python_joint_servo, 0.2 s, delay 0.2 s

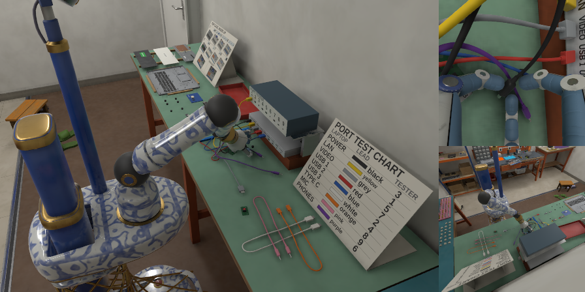R joints 21 54 55 121 42 -34 -14, 564 248 819, 60 35 -72, 75 -56 35, 23, tips 0 -19 133, 17 9 133, -17 9 133. Torso joints 473. Base. Camera 26 -916 1722, 27 77 -57, 94 -35 -3
arm.servo_j([0.358, 0.935, 0.959, 2.111, 0.733, -0.591, -0.247])
arm.gripper.move(0.023)
arm.move_thumb(0.000, -0.019, 0.133)
arm.move_index(0.017, 0.009, 0.133)
arm.move_middle(-0.017, 0.009, 0.133)
torso.move(0.473)
base.move(0.000, 0.000, 0.000)

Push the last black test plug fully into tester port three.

arm.servo_j([0.354, 0.940, 0.957, 2.106, 0.730, -0.593, -0.247])
arm.move_thumb(0.000, -0.020, 0.133)
arm.move_index(0.017, 0.010, 0.132)
base.move(0.000, 0.000, -0.001)
